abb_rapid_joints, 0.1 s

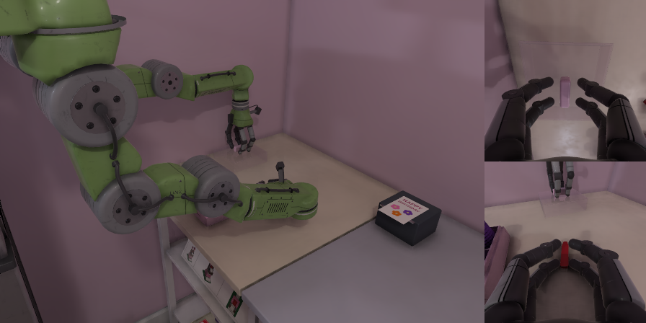R joints -2 8 54 7 94 -75 8, 615 36 27, 29 87 -41, 95 -32 0, 10, tips 18 -13 146, 18 13 146, -18 13 146, -18 -17 147. L joints 8 51 20 15 33 -104 115, 681 279 57, 0 0 -100, 0 -100 0, 36, tips 18 26 147, 18 -26 147, -18 -26 146, -18 26 147. Torso joints 683. Base. Camera -31 -724 654, 51 72 -47, 81 -58 1
T_ROB_R: MoveAbsJ [-2.0,8.4,53.6,6.5,93.9,-74.7,7.9], vmax, fine, tool0;
T_ROB_R: g_MoveTo 10.1;
T_ROB_R: Set_thumb [18.4,-13.2,146.2];
T_ROB_R: Set_index [18.4,13.0,146.2];
T_ROB_R: Set_middle [-18.4,12.9,146.5];
T_ROB_R: Set_ring [-18.4,-17.0,147.4];
T_ROB_L: MoveAbsJ [7.7,51.5,20.0,14.9,32.7,-104.2,114.7], vmax, fine, tool0;
T_ROB_L: g_MoveTo 36.0;
T_ROB_L: Set_thumb [18.4,25.8,146.7];
T_ROB_L: Set_index [18.4,-26.1,146.7];
T_ROB_L: Set_middle [-18.4,-25.7,146.0];
T_ROB_L: Set_ring [-18.4,26.0,146.7];
Set_torso [683.1];
Set_base [0.0,0.0,0.0];

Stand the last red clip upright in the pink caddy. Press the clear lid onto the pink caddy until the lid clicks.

T_ROB_R: MoveAbsJ [-2.1,8.2,53.2,7.5,93.6,-74.7,8.3], vmax, fine, tool0;
T_ROB_R: g_MoveTo 0.0;
T_ROB_R: Set_thumb [18.4,2.9,139.2];
T_ROB_R: Set_index [18.4,-10.0,135.2];
T_ROB_R: Set_middle [-18.4,-11.1,134.5];
T_ROB_R: Set_ring [-18.4,11.0,134.4];
T_ROB_L: MoveAbsJ [7.7,51.9,19.9,14.3,32.5,-103.8,114.5], vmax, fine, tool0;
T_ROB_L: Set_thumb [18.4,25.9,146.7];
T_ROB_L: Set_index [18.4,-25.6,146.7];
T_ROB_L: Set_middle [-18.4,-25.7,147.0];
T_ROB_L: Set_ring [-18.4,26.4,146.9];
Set_torso [682.2];
Set_base [0.2,0.0,0.0];
